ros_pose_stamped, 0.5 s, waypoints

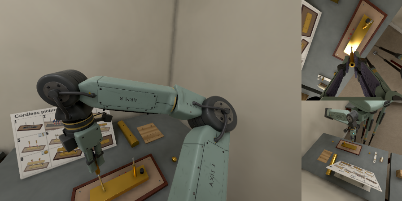R 445 202 209, 0 0 -100, -49 -87 0, 11. Base. Camera 248 7 518, 91 7 -41, 8 -100 0
pose: {position: {x: 0.4445, y: 0.2019, z: 0.2085}, orientation: {x: 0.967, y: -0.255, z: 0.001, w: 0.001}}
gripper: {position: 0.0114}
base: {forward: 0.0000, left: 0.0000, turn_left: 0.000}

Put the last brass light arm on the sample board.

pose: {position: {x: 0.4441, y: 0.2024, z: 0.1443}, orientation: {x: 0.967, y: -0.254, z: 0.003, w: 0.001}}
gripper: {position: 0.0065}
